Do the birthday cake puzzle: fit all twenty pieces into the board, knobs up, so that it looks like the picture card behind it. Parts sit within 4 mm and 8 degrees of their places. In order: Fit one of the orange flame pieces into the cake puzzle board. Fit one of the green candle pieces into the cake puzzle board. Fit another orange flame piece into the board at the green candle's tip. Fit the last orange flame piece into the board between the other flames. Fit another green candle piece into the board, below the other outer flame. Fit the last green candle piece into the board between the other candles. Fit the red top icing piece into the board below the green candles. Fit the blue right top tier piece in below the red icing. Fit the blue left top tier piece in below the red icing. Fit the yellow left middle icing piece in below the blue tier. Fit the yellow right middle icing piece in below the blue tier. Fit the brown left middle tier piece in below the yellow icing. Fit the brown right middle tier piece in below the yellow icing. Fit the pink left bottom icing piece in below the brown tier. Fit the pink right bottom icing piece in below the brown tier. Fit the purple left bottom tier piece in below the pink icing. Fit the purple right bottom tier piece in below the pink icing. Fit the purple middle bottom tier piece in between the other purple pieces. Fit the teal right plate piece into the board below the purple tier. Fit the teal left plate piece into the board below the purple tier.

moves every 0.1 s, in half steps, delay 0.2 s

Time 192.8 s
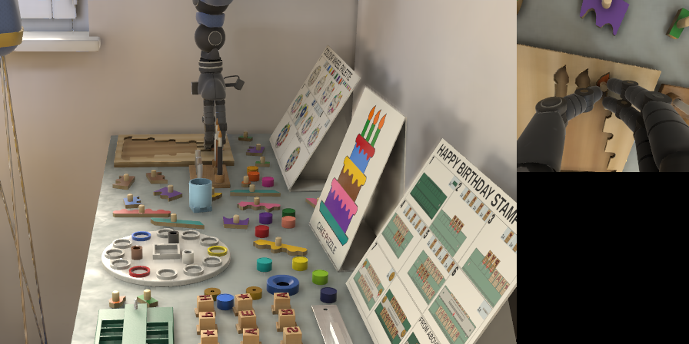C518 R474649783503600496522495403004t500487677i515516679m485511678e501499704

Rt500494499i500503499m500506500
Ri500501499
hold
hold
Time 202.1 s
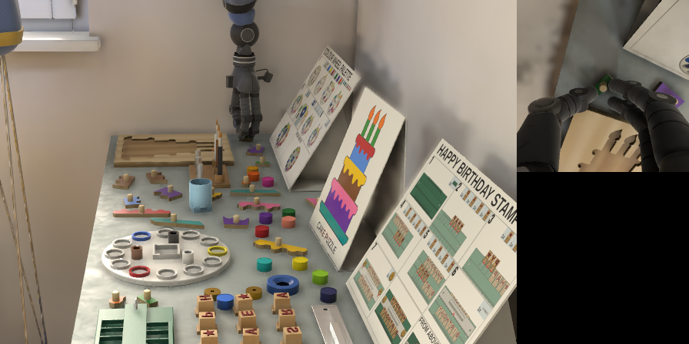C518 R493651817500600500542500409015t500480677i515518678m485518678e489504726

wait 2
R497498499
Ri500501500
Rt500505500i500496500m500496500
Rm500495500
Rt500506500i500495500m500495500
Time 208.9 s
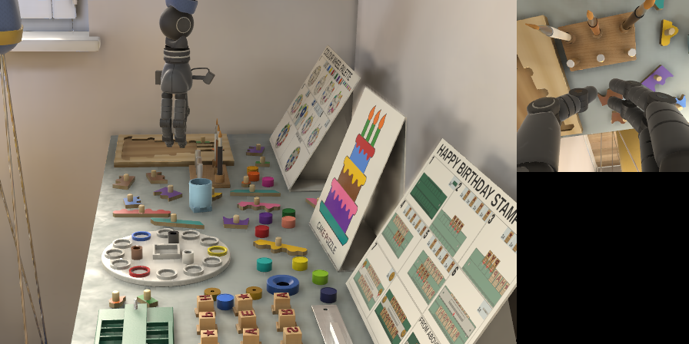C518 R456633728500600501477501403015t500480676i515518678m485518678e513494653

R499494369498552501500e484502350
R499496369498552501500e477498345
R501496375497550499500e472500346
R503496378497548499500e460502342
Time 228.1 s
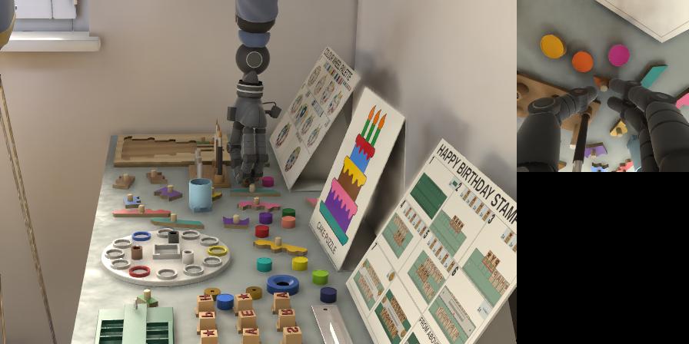C518 R495650723494599492546496412015t500480677i515518678m485518678e500494647

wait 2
Rt500505500i500495500m500495500
hold
Rt500505500i500495500m500495500
Rt500505500i500495500m500495500
Rt500502500i500498500m500495500
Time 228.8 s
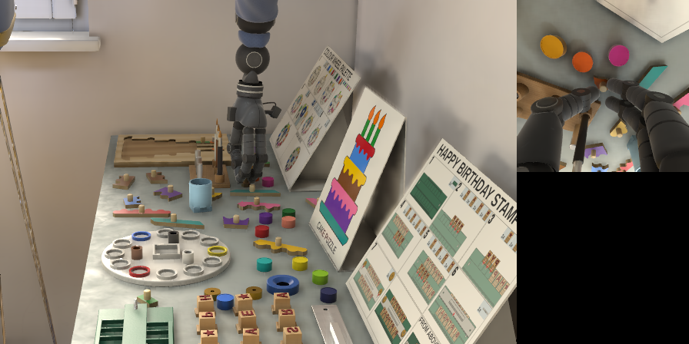C518 R495650723494599492546496412007t500484677i515514678m485514678e501494647

Rt500499500i500500499m500495500
Rt500502499i500497499m500499500
Rt500504499
R498492501
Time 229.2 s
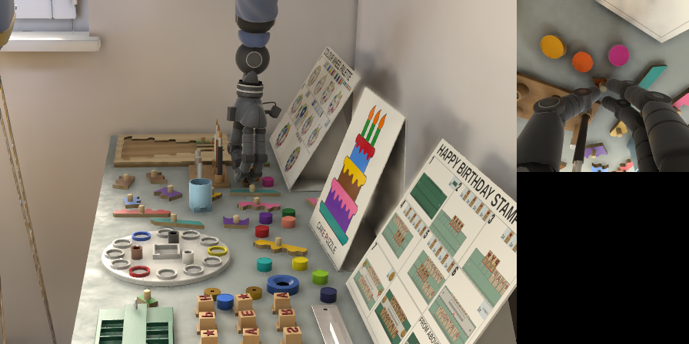C518 R495650723494599492546496411003t500485677i515514678m485509678e501494647

R498482501t500503499
R499466506500502500500t500502499
R502448513500506500500m500500499
R512442536500516500500
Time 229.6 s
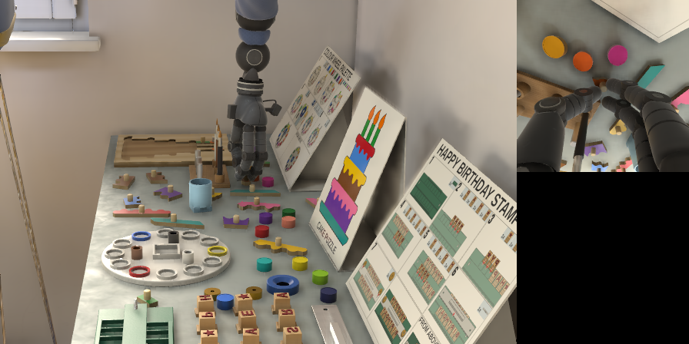C518 R495648723494599492546496411002t500487677i515514679m485510678e501493647

R526450569500536500500
R530466600498552501500
R526478612498560501500
R515486620499564498500e491538578
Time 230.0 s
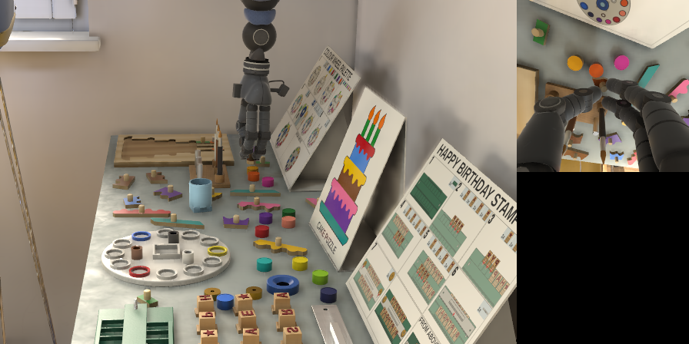C518 R500637736492599494524496403002t500487677i515514679m485509677e500490652

R500490620501568497500e489542574
R484494616501570497500e487548571
R467498613501572497500e483550562
R452502609501572497500
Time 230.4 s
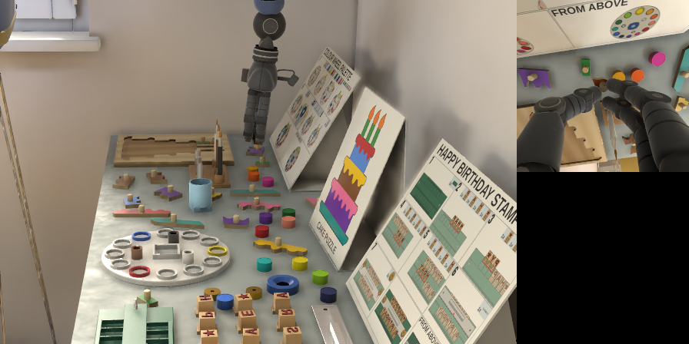C518 R501635760489599498476495403002t500487677i515514679m485509677e498498667

R436506602501570497500
R423510594501566497500
R415512585502562499500
R418516571502554499500
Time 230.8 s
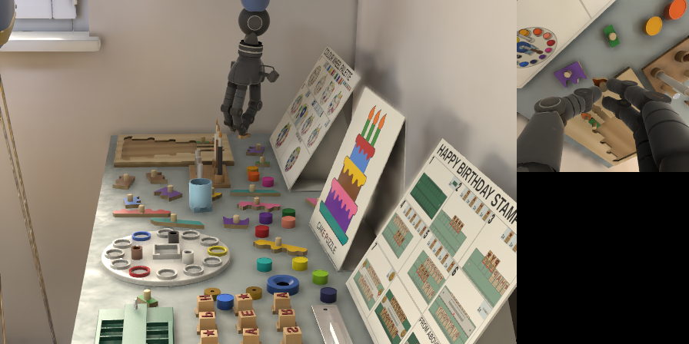C518 R489637782490599503432495427002t500487677i515514679m485509677e494509679

R433522551502542499500
R458518530502526499500
R477510513
R493500504500502500500
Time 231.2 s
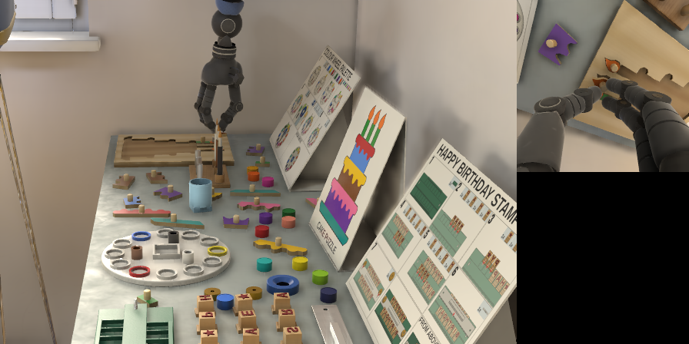C518 R475641793492599506413496451002t500487677i515514679m485509677e490518686

hold
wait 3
R500498500
hold
hold
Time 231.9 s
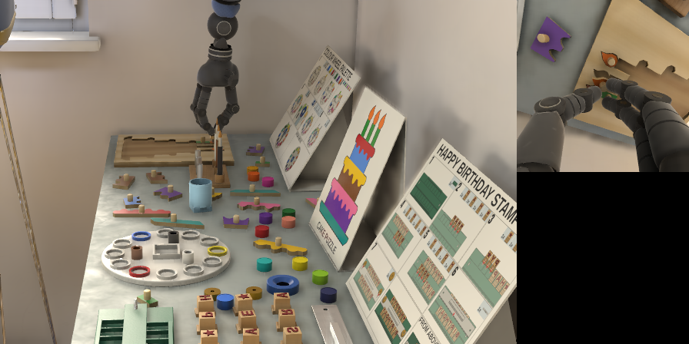C518 R475641793492599506412496452002t500487677i515514679m485509677e490519687

hold
R500506500495510503500
R503516498490518507500
R502520499492514506500
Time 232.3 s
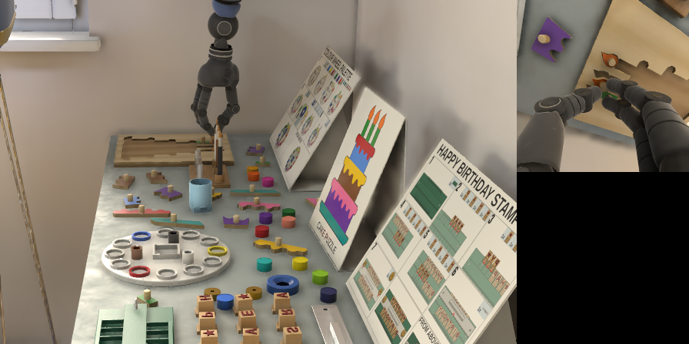C518 R475641793492599506412495452002t500487677i515514679m485509677e490519687

R500518500497506502500
R498516501
R498514501
R497510499
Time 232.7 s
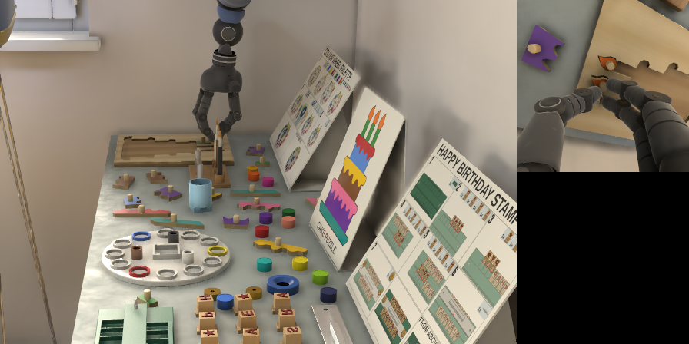C518 R476646793488599503409490460002t500487677i515514679m485509677e488522689

R497508499
hold
hold
hold
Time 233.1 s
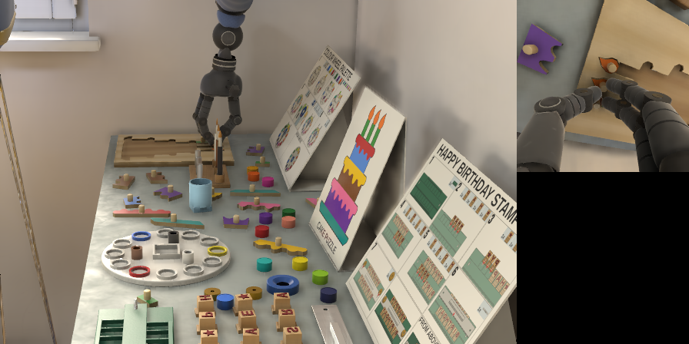C518 R476648793488599503409490460002t500487677i515514679m485509677e487524690

Rt500501500i500498499
Rt500501500i500499500
R498498501t500498500i500502500m500502500
Rt500497500i500503500m500503500
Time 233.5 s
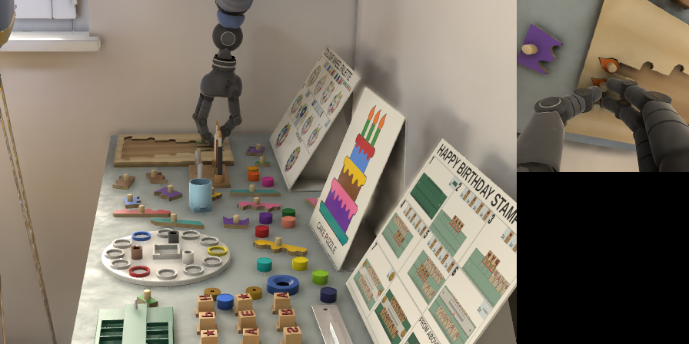C518 R476648793489599503409491460002t500487677i515514679m485509677e487524690

Rt500496500i500504500m500505500
Rt500495500i500504500m500506501
Rm500506501
hold
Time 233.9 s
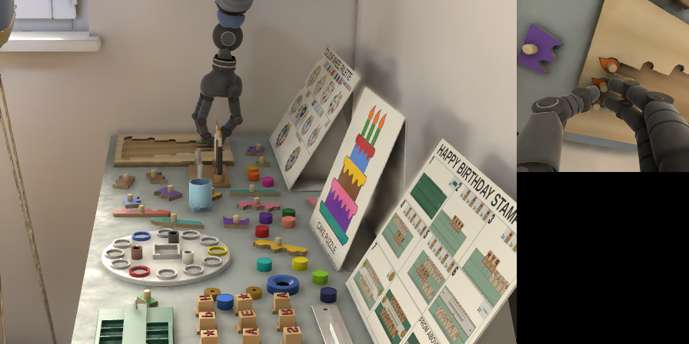C518 R476648793489599503409491460011t500482677i515518679m485514677e487524690

Ri500500499
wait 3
R498492501
R498482501
R503468493499494498500
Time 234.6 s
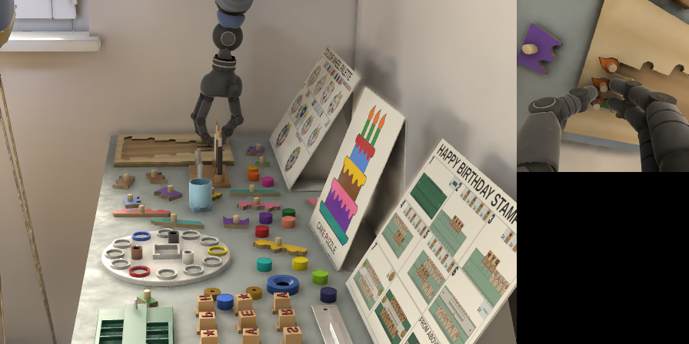C518 R476648793489599503409491460015t500480677i515519678m485518678e487524690

R514458481501482497500
R536460457501460494500
R561472429502436492500e527436458
R578486408502420489500e530430444
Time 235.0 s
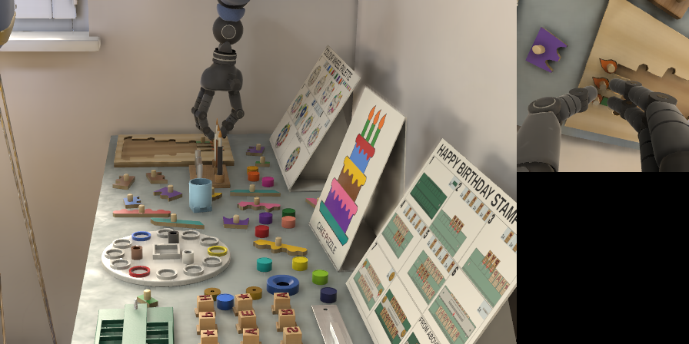C518 R477643791490599502411492455016t500480677i515519678m485518678e489520688

R581496401502412489500
R570506413502422492500
R554516433501440494500
R531516460499462496500
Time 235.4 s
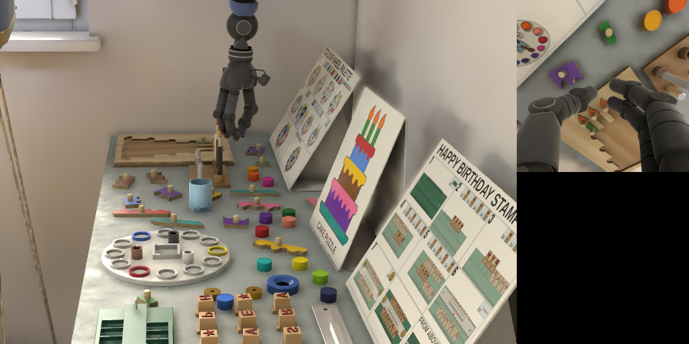C518 R494640771498600500453499412016t500480677i515519678m485518678e496503674

R513508484
hold
hold
hold
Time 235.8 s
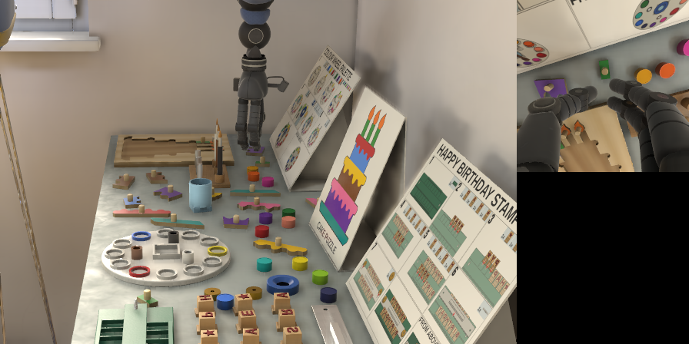C518 R500643764500600500474500403016t500480677i515519678m485518678e497502670

R512506497
R526514492
R522524493
R511528498
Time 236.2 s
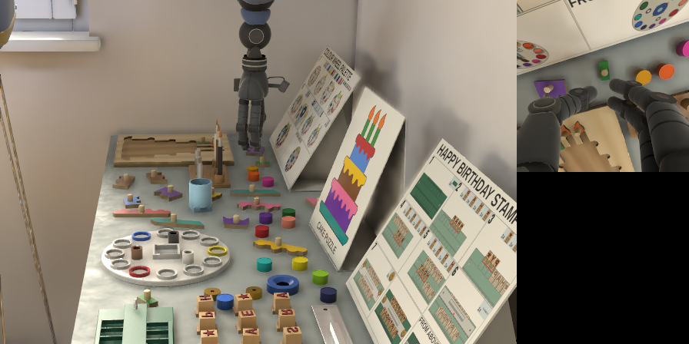C518 R501643764500600500474500404016t500480677i515519678m485518678e497502670

R500528500
R498520501
R498510501
hold
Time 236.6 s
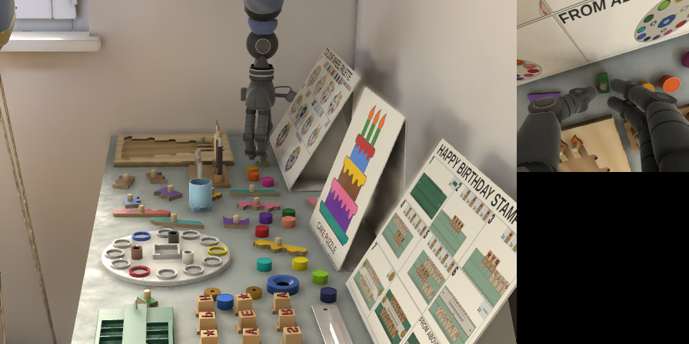C518 R505649763500600500474500404016t500480677i515519678m485518678e497506671

hold
hold
Rt500506500i500495500m500495500
hold
Rt500506500i500495500m500495500
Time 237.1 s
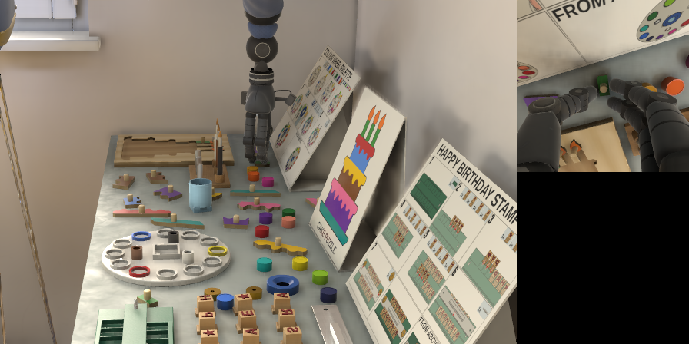C518 R505651763500600500474500404015t500480677i515519678m485518678e496507671

Rt500506500i500495500m500495500
Rt500501500i500499500m500495500
Rm500495500
Rt500504498i500497499m500499499
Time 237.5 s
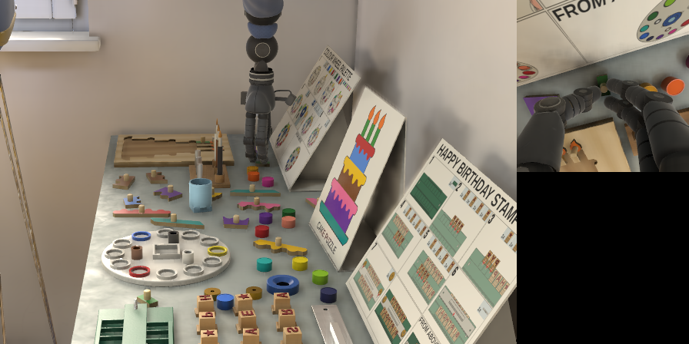C518 R505651763500600500474500404003t500487677i515514679m485512678e496507671

hold
R497492502
R497482502t500503499
R494464502
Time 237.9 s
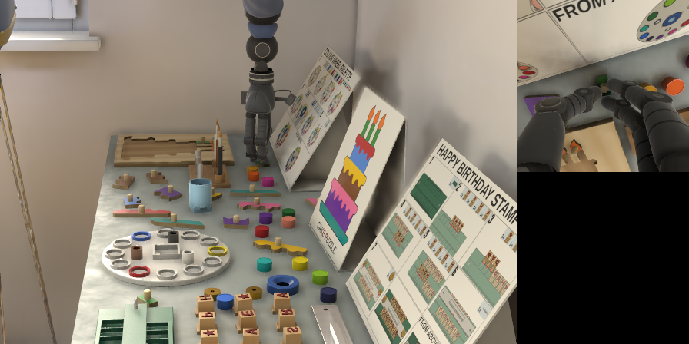C518 R505651763500600500474500404001t500488677i515515679m485509677e496507671

R489446505
R469428515498498501500
R440416533498494501500
R416428546500492500500e495460539
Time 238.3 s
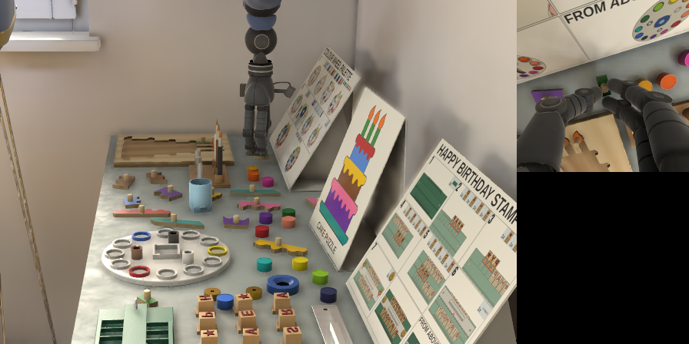C518 R503642763501600500474500404001t500488677i515515679m485510677e497501670

R399464555500492500500e488482554
R392506557498490501500
R393536556498490501500
R406548550498492501500
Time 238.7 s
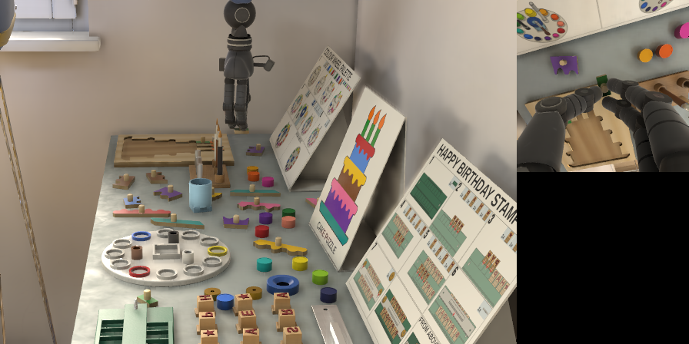C518 R486631773501600500479501402001t500488677i515515679m485510677e495496679

R428542540500494500500
R455528523
R479512509
hold
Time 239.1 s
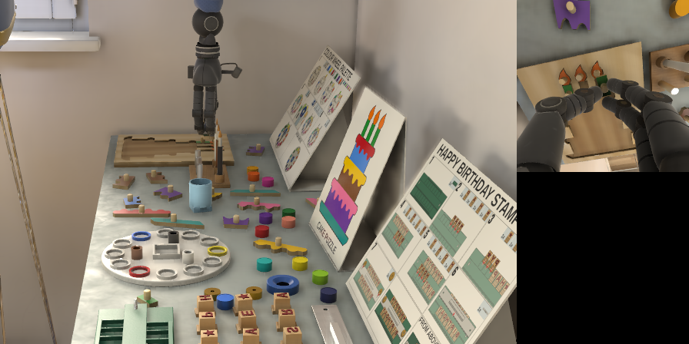C518 R469641782500600499484499401001t500488677i515515679m485510677e491504690

hold
R498506501493504500500
R499516506486510497500
R497522507489508498500
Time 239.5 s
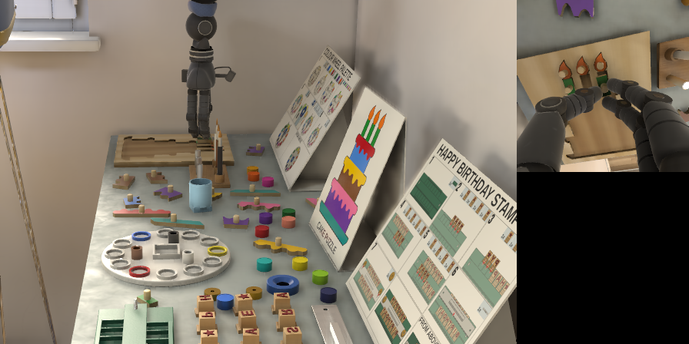C518 R467642782500600499484499401001t500488677i515515679m485510677e490504692

R498520504
R500516500
R500512500
R498510501
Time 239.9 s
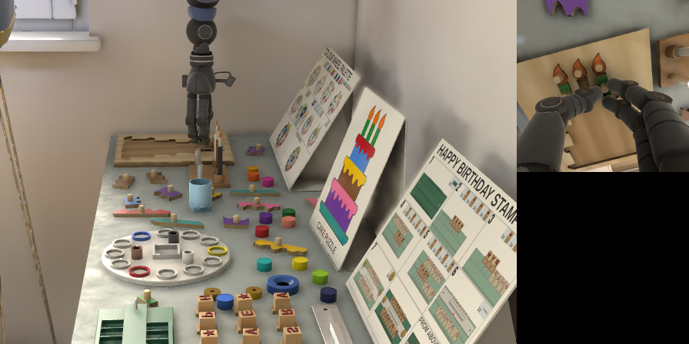C518 R467646783501600493480493402001t500488677i515515679m485510677e488507697

R498508501
hold
hold
hold
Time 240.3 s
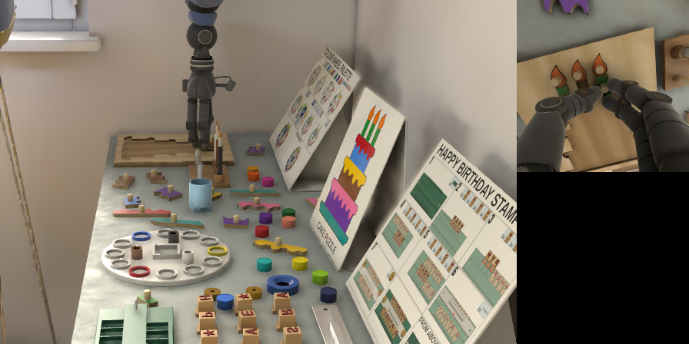C518 R468649783501600493480493402001t500488677i515515679m485510677e487509697

Rt500501500i500498499
Rt500499500i500499500
Rt500499500i500502500m500502500
Rt500497500i500503500m500503500
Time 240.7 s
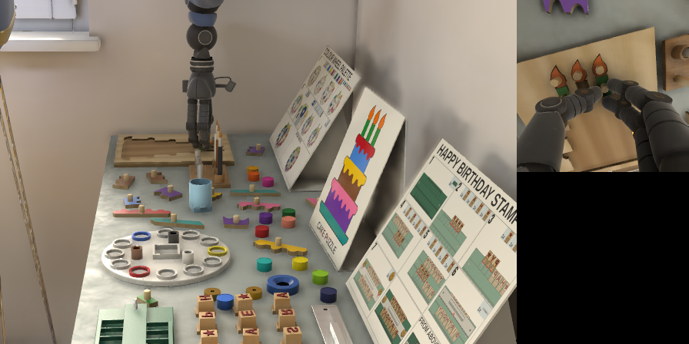C518 R468648783501600493480493402002t500488677i515515679m485510677e487509697

Rt500496500i500504500m500505500
Rt500494500i500505500m500506501
Ri500501500m500506501
Ri500500499
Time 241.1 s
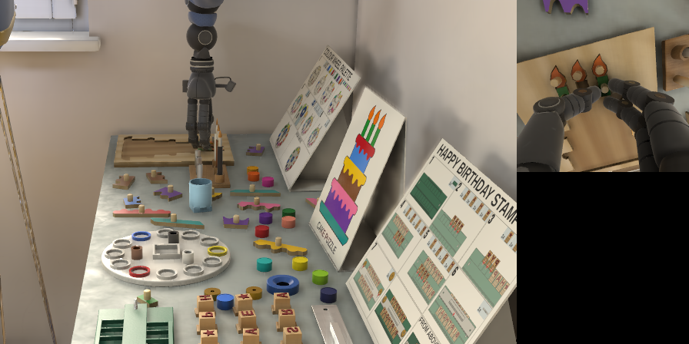C518 R468648783501600493480493402009t500484677i515518679m485513677e487509697

Ri500499499
hold
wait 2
R497492499
R497482499
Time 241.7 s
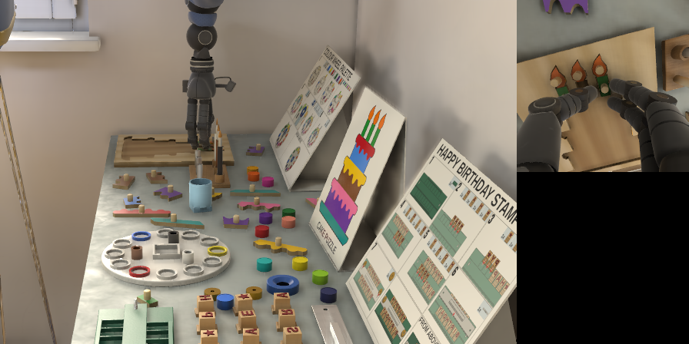C518 R468648783501600493480493402015t500480677i515519678m485518678e487509697

R496470491500504500500
R491460475502508499500
R482454444504518499500
R473454408507530500500
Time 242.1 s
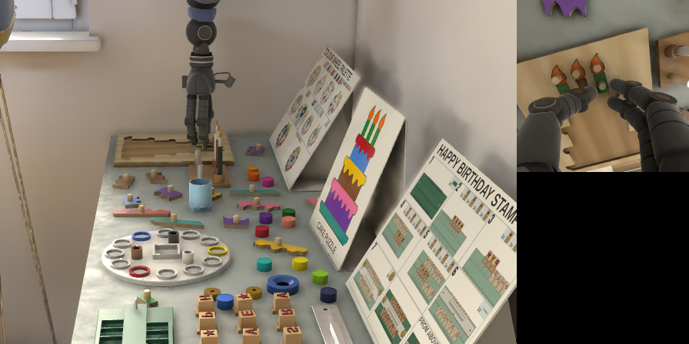C518 R467645782501600493478494403015t500480677i515519678m485518678e488507696

R465460379508538502500e543492366
R464470370508540502500e536492366
R466482369504542502500e528500369
R465492372501544502500
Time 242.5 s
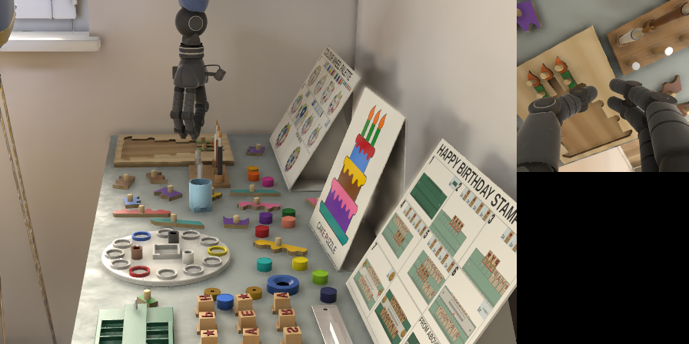C518 R461635759501600500454500411015t500480677i515519678m485518678e497502669

R469498370498544501500
R470502368498544501500
R474502366498544501500
R477502367498544501500e495506374
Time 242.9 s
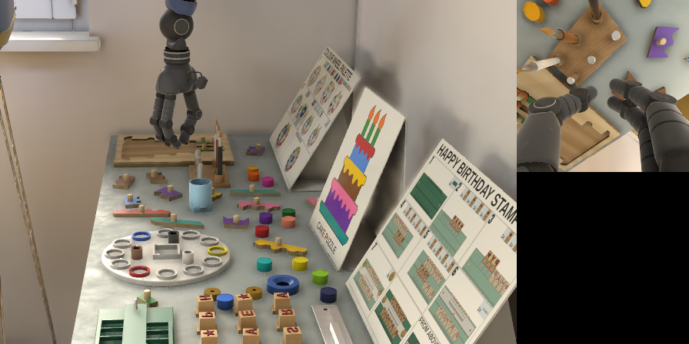C518 R455635731500600501429501430015t500480677i515519678m485518678e500505644

R480500369498544501500e488500376
R483498370498544501500e481500366
R483500370498542501500e474502359
R487500367498544501500
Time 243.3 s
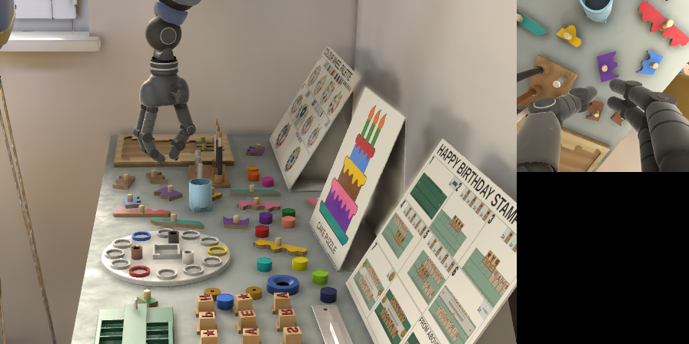C518 R451635703500600501410501456016t500480677i515519678m485518678e498506616

R489500368498544501500
R493500370498542501500
R494500375497540499500e437490350
R496500378497540499500e428484358
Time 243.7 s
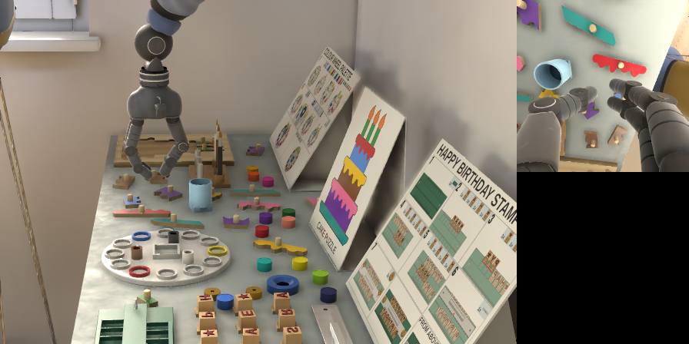C518 R450636676500600501401500486016t500480677i515519678m485518678e489506584

R500500380497540499500e416484352
R500500385498538501500e402490356
R501498386498536501500e394486359
R505498384498524501500e388480370
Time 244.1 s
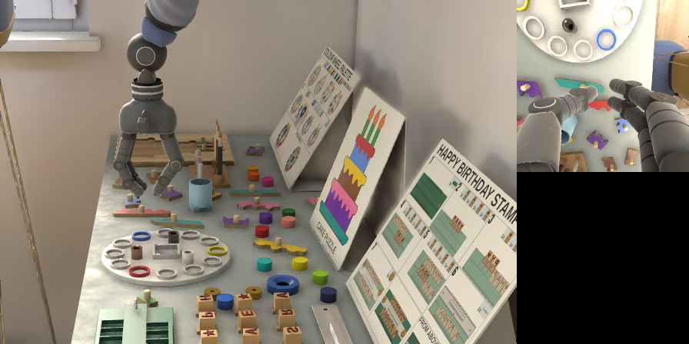C518 R450636650500600501401500514016t500480677i515519678m485518678e472503555

R508500385
R510500385499502498500
R511498382
R514502380e365484405
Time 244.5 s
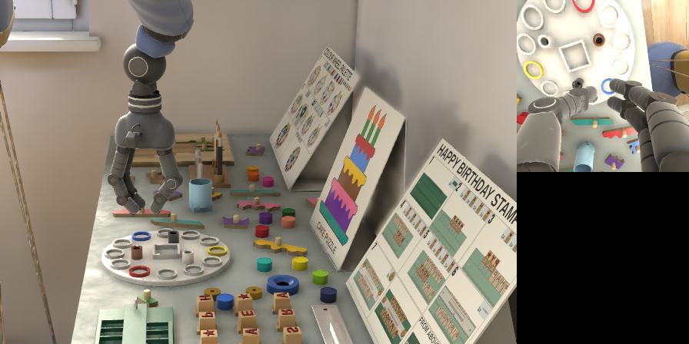C518 R452636626500600500403500525016t500480677i515519678m485518678e448500530

R518506375
R520512374
R520518371
R521520383
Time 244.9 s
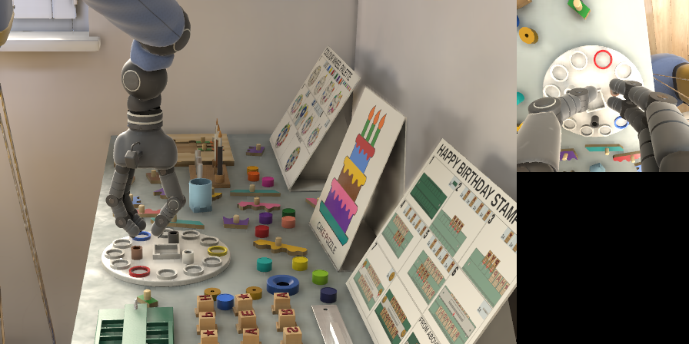C518 R456638599500600500403500525016t500480677i515519678m485518678e420498512

R518518411
R513514443
R503506476
hold
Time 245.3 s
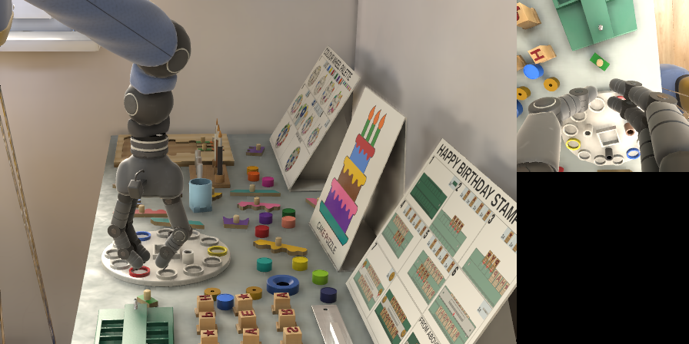C518 R460642581500600500403500525016t500480677i515519678m485518678e407498507

R498496504500500500500
hold
hold
R496508483
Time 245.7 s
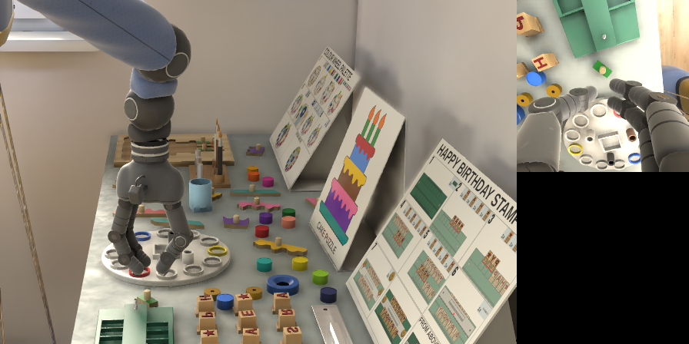C518 R460643579500600500403500525016t500480677i515519678m485518678e404498506

R495518470
R494526473
R496528486
R498526497
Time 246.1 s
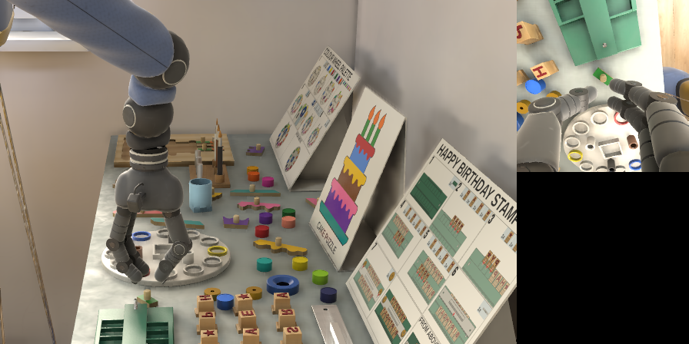C518 R460646574500600500403500525016t500480677i515519678m485518678e403498505

R498520501
hold
hold
R498496501
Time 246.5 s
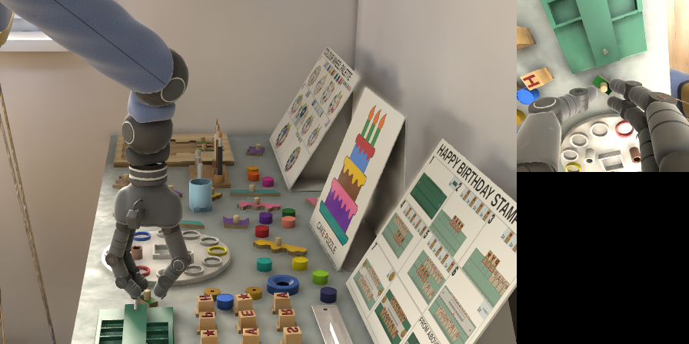C518 R460651574500600500403500525016t500480677i515519678m485518678e405499506

hold
Rt500505500i500496500m500495500
Rt500506500i500495500
Rt500506500i500495500m500494500
